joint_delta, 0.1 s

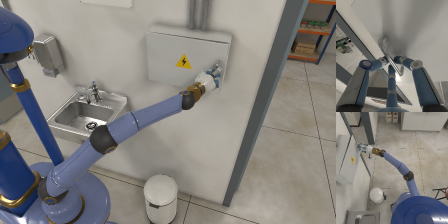R joints -24 40 34 55 65 21 -117, 562 598 1356, 31 95 -2, -49 18 86, 11, tips 0 -14 147, 11 7 147, -13 7 147. Torso joints 522. Camera 640 -316 1909, -24 71 -66, 95 32 0

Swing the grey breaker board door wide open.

R597438557612550521445489t500506500i500499500m505497500
